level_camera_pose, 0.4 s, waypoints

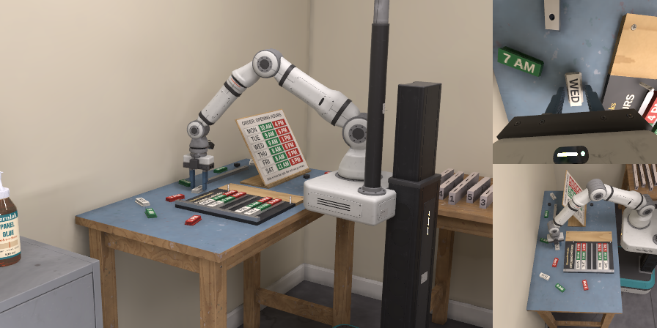R -181 648 2307, -1 100 0, 92 1 -40, 40. Base. Camera 669, 0 24 97, 100 0 0
R455662827499600500592501460040 B500500500

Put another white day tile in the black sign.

R455662827500600500591500460000
